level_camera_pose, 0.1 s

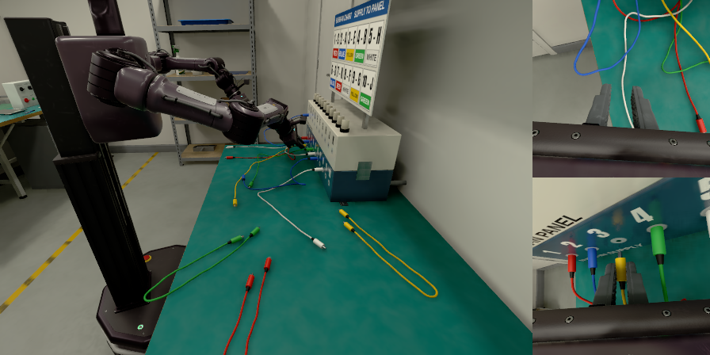R 147 392 1069, 57 68 46, 1 56 -83, 11. L -81 310 1213, 54 82 -18, -32 0 -95, 24. Base. Camera 449, -1 46 89, 100 2 0
R537598517557568546501556417011 L480578553554582482468500405024 B500500500

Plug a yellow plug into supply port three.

R537598517557568546501556417000
